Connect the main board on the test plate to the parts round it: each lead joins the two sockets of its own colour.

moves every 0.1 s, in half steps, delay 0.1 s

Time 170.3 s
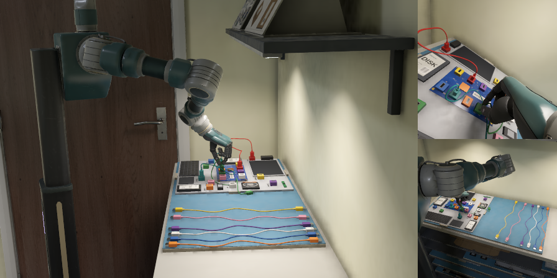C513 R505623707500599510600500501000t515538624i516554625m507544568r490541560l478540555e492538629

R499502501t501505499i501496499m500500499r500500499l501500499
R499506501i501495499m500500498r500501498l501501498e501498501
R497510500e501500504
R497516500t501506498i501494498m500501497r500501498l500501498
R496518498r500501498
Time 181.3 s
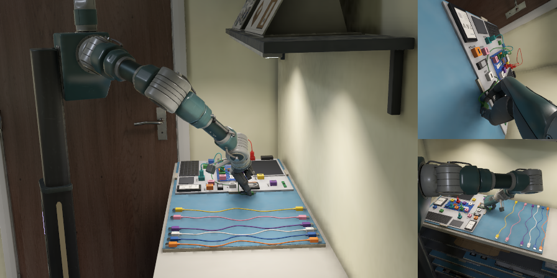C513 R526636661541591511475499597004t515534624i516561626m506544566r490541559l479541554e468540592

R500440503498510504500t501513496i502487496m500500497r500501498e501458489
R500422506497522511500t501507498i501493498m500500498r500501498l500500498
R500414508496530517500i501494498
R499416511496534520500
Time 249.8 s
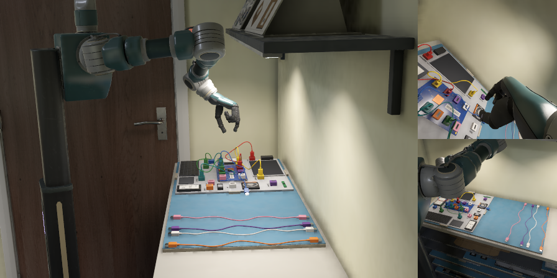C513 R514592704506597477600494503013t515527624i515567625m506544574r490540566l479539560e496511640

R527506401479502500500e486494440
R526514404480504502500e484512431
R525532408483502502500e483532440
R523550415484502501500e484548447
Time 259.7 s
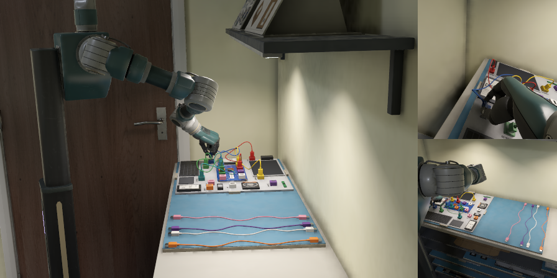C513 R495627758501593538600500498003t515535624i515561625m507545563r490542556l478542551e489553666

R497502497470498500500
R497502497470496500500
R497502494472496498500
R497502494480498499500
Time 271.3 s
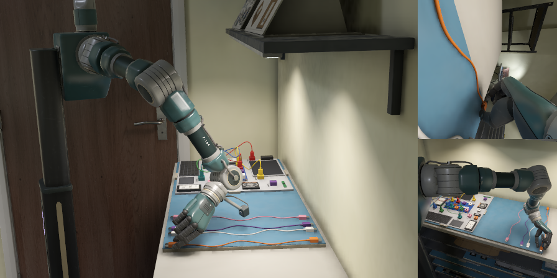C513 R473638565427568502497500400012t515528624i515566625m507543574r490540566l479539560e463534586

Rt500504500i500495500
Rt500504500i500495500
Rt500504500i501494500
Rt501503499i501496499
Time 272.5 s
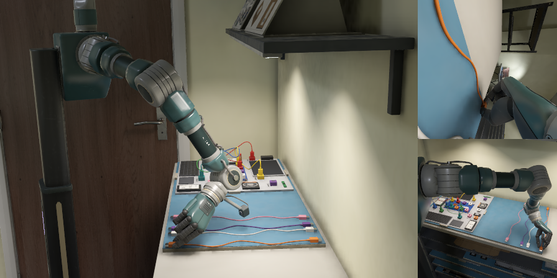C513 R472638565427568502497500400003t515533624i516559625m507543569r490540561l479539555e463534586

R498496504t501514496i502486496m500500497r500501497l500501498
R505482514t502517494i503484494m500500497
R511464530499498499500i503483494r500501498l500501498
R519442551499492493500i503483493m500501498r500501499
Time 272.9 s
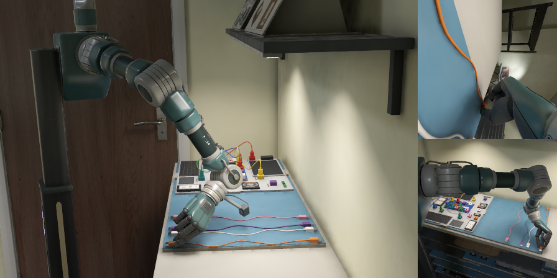C513 R473637566426568502497500400003t515534624i516559626m507544565r490540558l478540553e462534585

R525428566501486489500r500501499l500501499
R528422577502480485500
R530422578502476482500
R530424581501474480500m500501499r500501499
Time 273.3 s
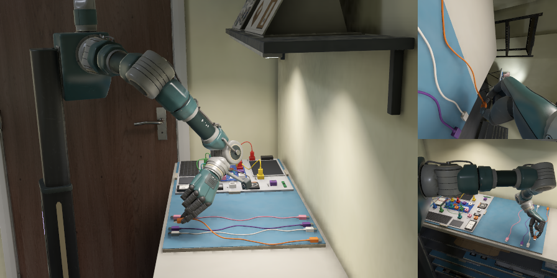C513 R478625576431572497504500400003t515534624i516559625m507544563r490541557l478541551e457527581

R531430585504472480500
R531434588505470479500
R532438590507470478500
R529444589508470479500
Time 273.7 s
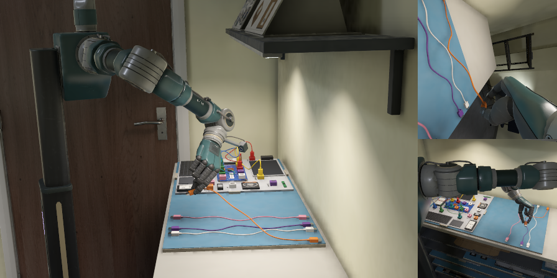C513 R486608595446583485527500404003t515534624i516559625m507546563r490542556l478541551e454524579

R528450591511470479500
R525456591511470479500
R525462591511470479500
R523470592512470481500e530494519
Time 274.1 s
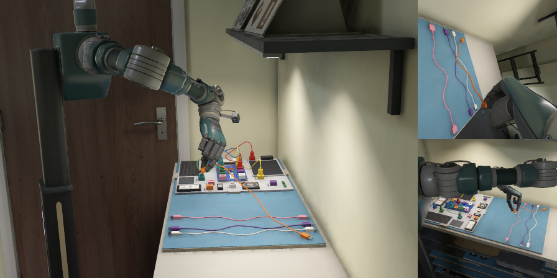C513 R493598613463591481547500412003t515534624i516559625m507546563r490542556l478541551e457523580

R521476592515470481500e531492523
R519482593517470482500
R516488593517470482500
R515494594518470484500
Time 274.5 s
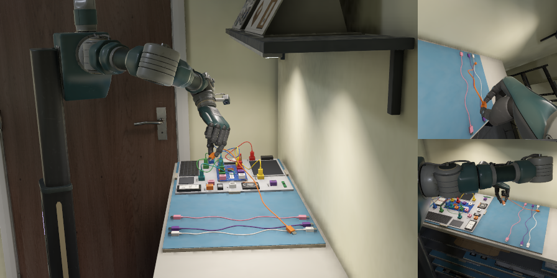C513 R499593632480597484565500424003t515534624i516559625m507546563r490542556l478541551e464522585

R512498594518468484500
R510498595519468485500
R509498597521470487500e530500530
R506500597522470488500e528498531
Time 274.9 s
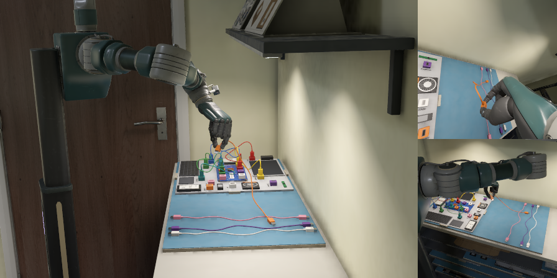C513 R503592652495600493581500441003t515534624i516559625m507546563r490542556l478541551e471523592

R505500598522470488500
R503500599522470488500
R500498602522470491500
R498498606523470493500
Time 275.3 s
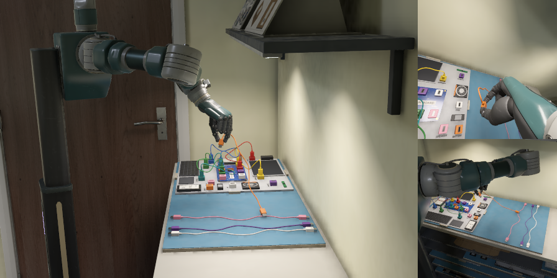C513 R505592673503600508592501460003t515534624i516559625m507546563r490542556l478541551e478524599

R497500607523470493500e528506540
R496502606522470494500
R496508603521472497500
R494538589520474498500
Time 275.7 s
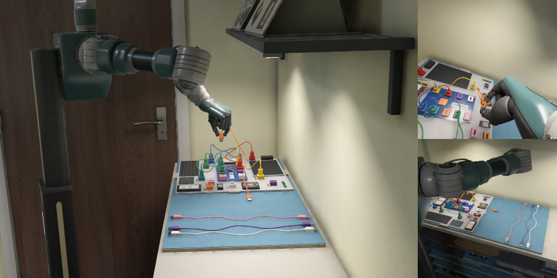C513 R506592696504597524598501481003t515534624i516559625m507546563r490542556l478541551e485526609

R496566571519476497500
R496586544514482498500e502546520
R496590522510490499500e498544515
R495580510e496542514
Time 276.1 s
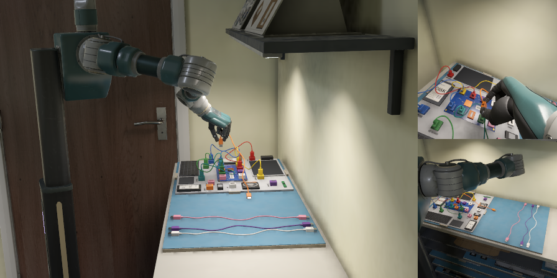C513 R505604712500593536600501498003t515534624i516559625m507546563r490542556l478541551e488534616

R496566504e497536511
R497548503
R497534500500500500500
R497516500
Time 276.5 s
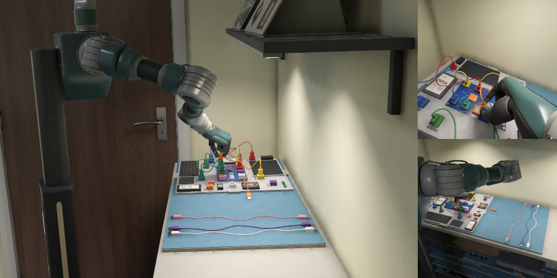C513 R505618713499592538600501499003t515534624i516559625m507546563r490542556l478541551e487542619

hold
hold
R500500508
R499502517500502497500
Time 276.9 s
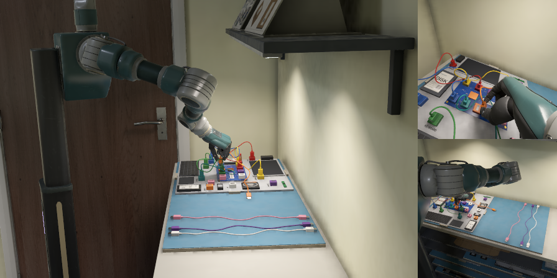C513 R505620713499592538600501499003t515534624i516559625m507546563r490542556l478541551e487543619

R500506521
R500508521499502499500
R499512517499502499500
R498514513500504497500
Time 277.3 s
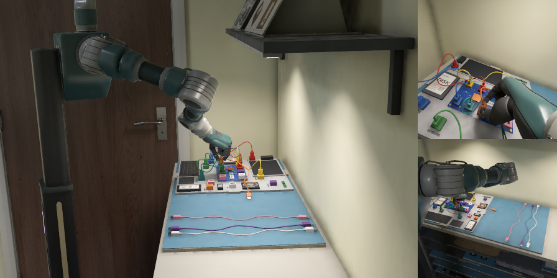C513 R506622717501593538600500498003t515534624i516559625m507546563r490542556l478541551e488545623

R498514507
R498510504
R499506501
R499504501
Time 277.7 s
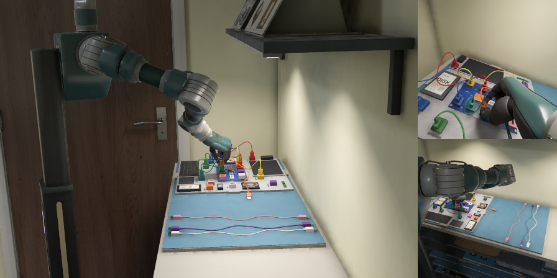C513 R506625718502592538600499496003t515534624i516559625m507546563r490542556l478541551e488548626

R496502501
R494502500e503496503
R494504500
R497504500497500500500
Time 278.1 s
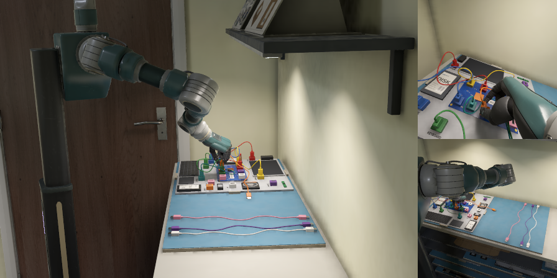C513 R506625718502592538600499496003t515534624i516559625m507546563r490542556l478541551e488548626

R497504500489498499500
R499504499479496500500
R499504496473496500500
R497504494472496498500
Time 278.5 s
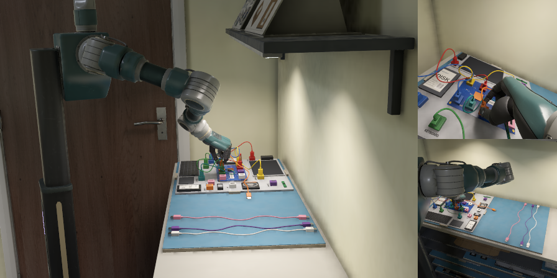C513 R506625718502595530600499498004t516533624i516558625m507546563r490542556l478541551e489547629

R499506493472496498500t502518494i502485495r499501500
R499506493475496499500e511488533
R497506494483498499500
hold
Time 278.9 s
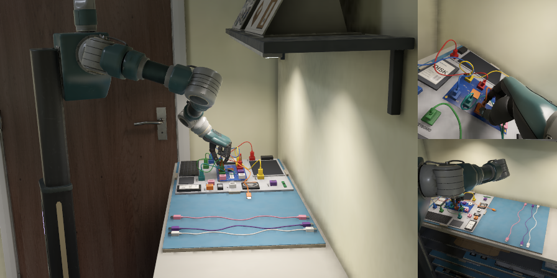C513 R506625717503599513600497502004t516533624i516558625m507545562r490543556l478541551e492544635

hold
R499498499
R499490501499500501500
R499484490507498505500
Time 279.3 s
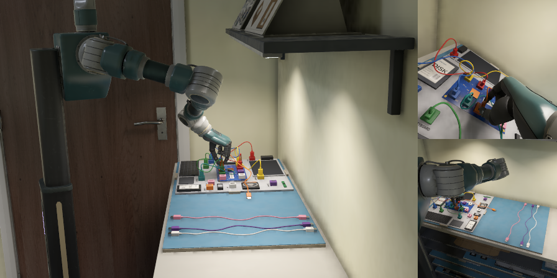C513 R506625716502599511600497502004t516534624i516559626m507545562r490543556l478541551e492543636

R500482479518498508500
R499488472519498510500
R497494476515496508500
R498498489508498503500
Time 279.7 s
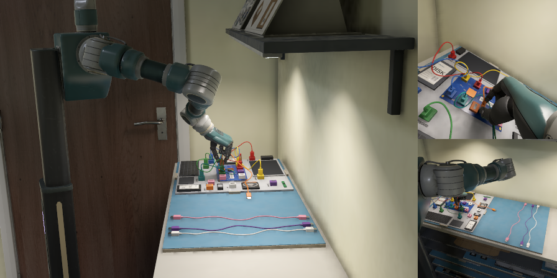C513 R506622712497598522600503503003t516534624i516559626m507545562r490543556l478541551e490542627

R499498499
hold
hold
hold
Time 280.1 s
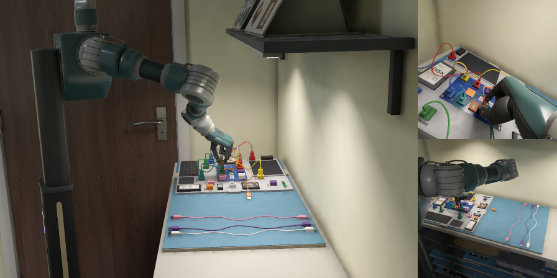C513 R506622712496597524600503504003t516534624i516559626m507545562r489543556l478541551e489541623

Rt500517494i503483493
R497500500
R496500498
hold
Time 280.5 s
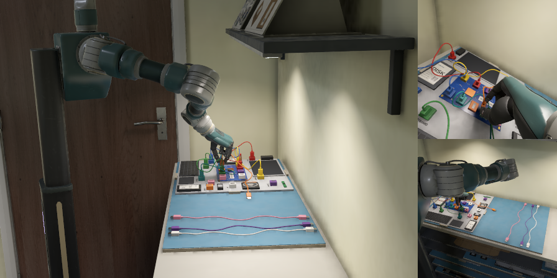C513 R506622711496597524600503504003t515534624i516559625m507545562r489543556l478541551e489541623

hold
hold
R497500508500500497500
R496500517
R494500524500502494500e507504523
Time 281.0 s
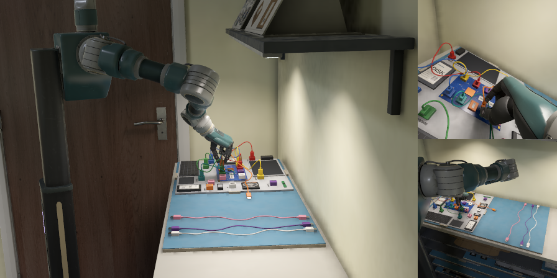C513 R506622711496597524600503504003t515534624i516559625m507545562r489543556l478541551e489541623

R493502525500502492500
R494504524500502492500
R495506518500502494500
R497506511500502494500
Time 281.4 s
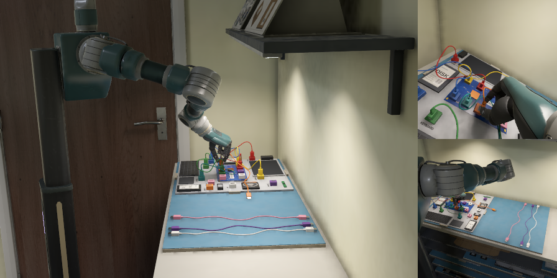C513 R505623716501597524600498503003t515534624i516559625m507545562r489543556l478541551e490543629

R495506507
R498506504
R500506500
R500504500
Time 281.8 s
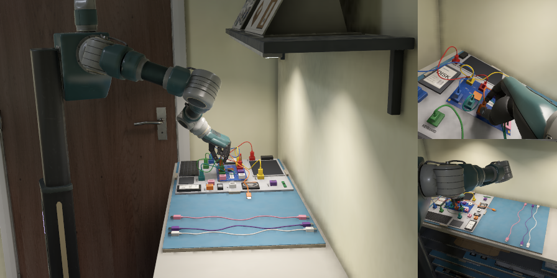C513 R505624718503597524600496502003t515534624i516559625m507545562r489543556l478541551e490545631

R497502500
R499502501
R500502500
R500504500
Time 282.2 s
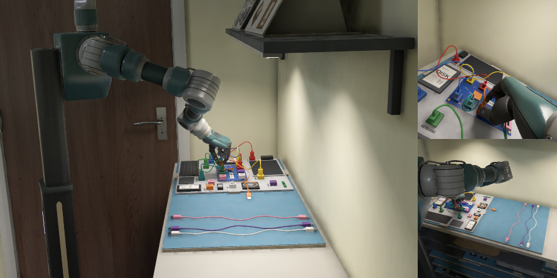C513 R506625718503597524600496502003t515534624i516559625m507545562r489543556l478541551e490546631

R499504499
hold
R500506500497500500500
R499506499492498500500
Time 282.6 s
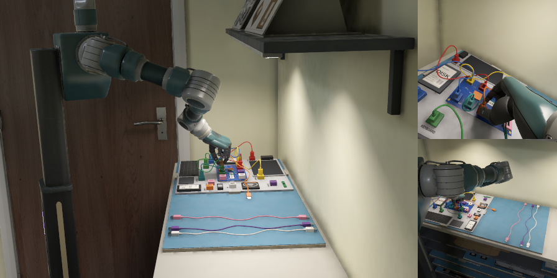C513 R506625718503597525600496502003t515534624i516559625m507545562r489543556l478541551e490546631

R497506497485496498500
R497506494480496499500
R499508493480496499500e509488525
R499508493487498501500e506490516
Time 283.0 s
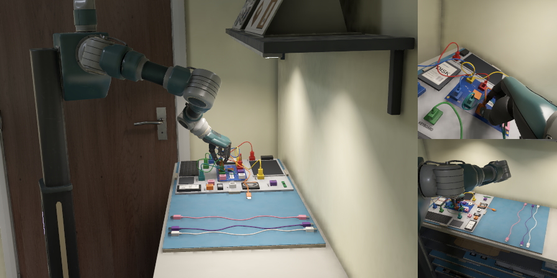C513 R506625717504599517600496505004t516533624i516559625m507545562r489543556l478541551e491545634

Re501498504
R497504497497500500500
hold
hold
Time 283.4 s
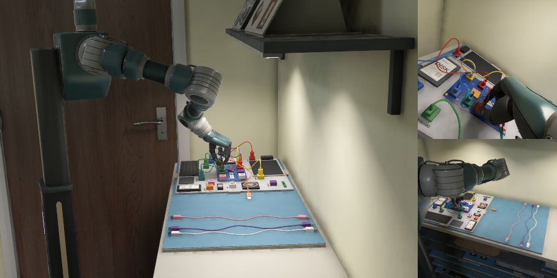C513 R506626716503599512600496506004t516533624i516559625m507545562r489543556l478541551e492544635

R499504499501502501500t501521492i504481493
R497504500504502502500t502532486i506471486m500499501
R499506499t502534484i505469484
R497510500t502534484i504468483
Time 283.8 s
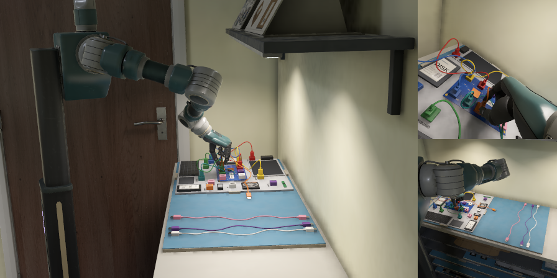C513 R506626716502599513600497505003t516534624i518559625m507545563r489543556l478541551e492544635

R497514500
R496518498499500499500m500501499
R497522497
R497524494497500497500
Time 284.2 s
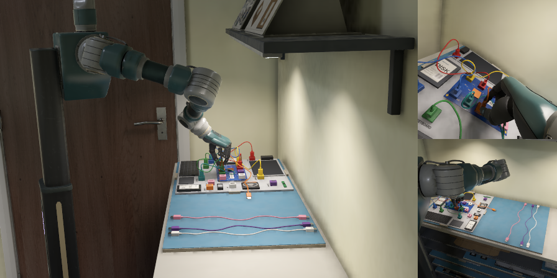C513 R506626717503599514600496505002t515534624i516559625m507545563r489543556l478541551e491545635

R496524496499500493500
R495520497499500490500
R499516499498500504500
R503518500498500518500
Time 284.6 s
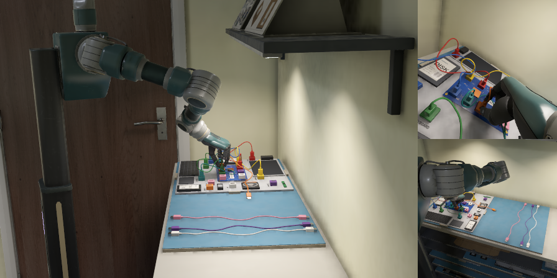C513 R506628716508599514600491505002t515535624i516559625m507545562r489543556l478541551e491547635

R499518501497500505500t504532484i507467482e503498506
R493518501496500487500
R496518501497500497500
R503518500499500514500
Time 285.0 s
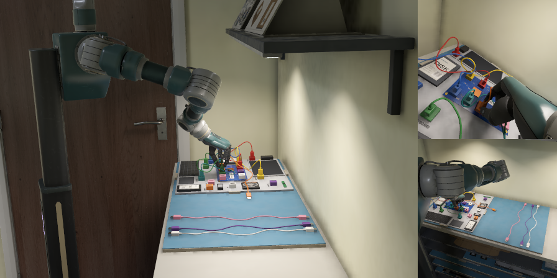C513 R506628716506599514600493505002t515535624i516559625m507545562r489543556l478541551e491546636

R499518499500498506500
R492518497498498489500
R493518498498500491500
R497518500498500504500
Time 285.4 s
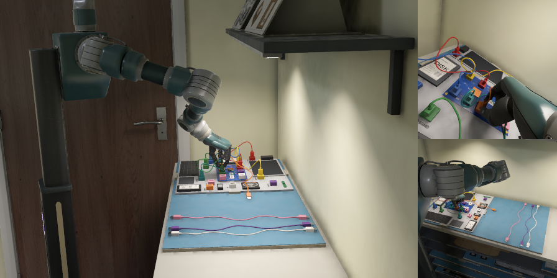C513 R506628716506599514600493505003t516534623i516558625m507545562r489543556l478541551e491546635

hold
R497518500498500504500
hold
hold
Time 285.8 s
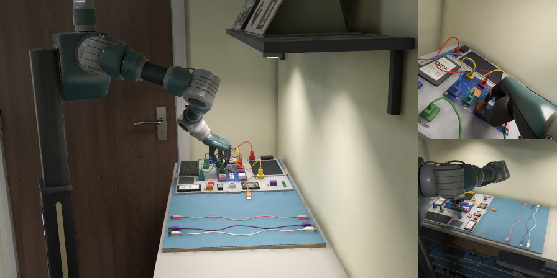C513 R506628716505599514600495505003t516534623i516558625m507545562r489543556l478541551e491546635

R496508501t503530487i506471486r500500499
R496500501500500500500t502523492i504478491l500501499
R497496503t501516495i503484494e501494499
R496494501t501513497i502488496e503492500
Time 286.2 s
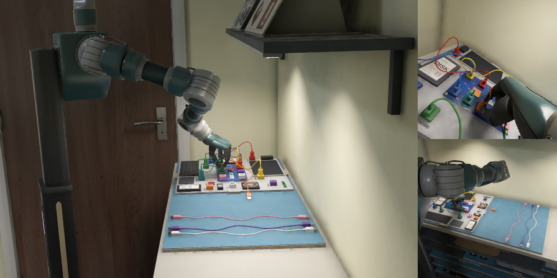C513 R506628716504599514600495505003t515534624i516558625m507545562r490543556l478542551e491546634

R496494501t501510497i501491497
Rt501508498i501493498l501500501
Rt501507498i501494498m499499501r500500501l501499501
Rt501505499i501494499m499499502r500499502l501499502
Rt500504499i500496499m500500502
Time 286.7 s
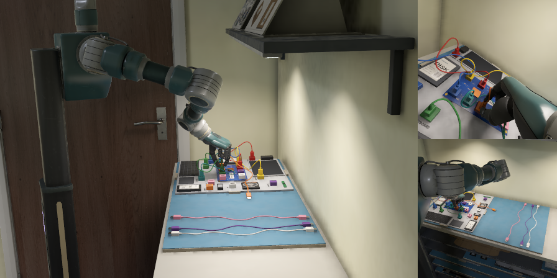C513 R506627716504599514600495505004t515533624i516560626m506545563r490543556l478542551e491545635

Rt500501500i500498500m501501500r500500499l500501500
Rt500499500i500500499m501501499l500501499
Ri500501500
Rt500498500i500502500m500500499
Rt500498500i500502500
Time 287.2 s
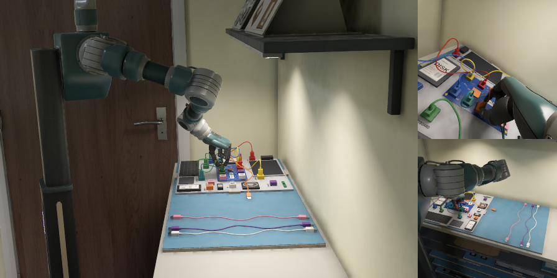C513 R506627716504599514600495505008t515531625i516562626m507546563r490542556l478542551e491545635

R499500501t500495500i500505500m500499501r500500501l500499501
Rt500497500m499500502r500499502
Rm499500505r500498506l500498503
Rm499500506r500499504l501498506
Rm500499504l501499504
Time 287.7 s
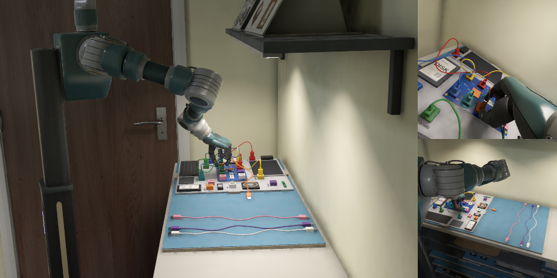C513 R506627716504599514600495505013t515527625i516566626m507545565r490541558l478541552e491545635

Rm500497505r500500502
Rm500498504r500500502l500500502
R497498500m500499504
R497492500r500500502
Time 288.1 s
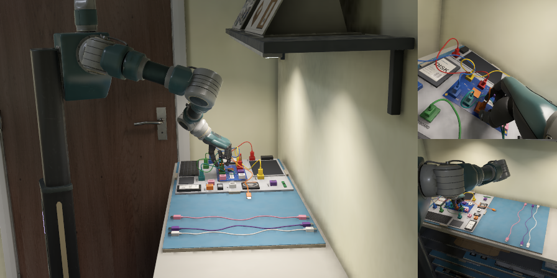C513 R506627716504599514600495505012t515527625i516567626m506542571r490541562l478540557e491545635

R499472501r500500502l501500501
R499450501497500500500m500501501r500500502l501500501
R499422501490502498500r500500502e513452499
R500400497483504499500l500500501e515440511
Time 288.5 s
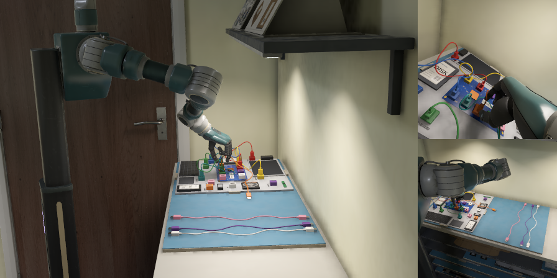C513 R506622716504599514600495505013t515527625i516567626m506543573r490541564l479539559e492542633

R502388493477504499500r500499501e515432511
R504392480475504499500e511430503
R514414455472504498500
R522442432470506500500
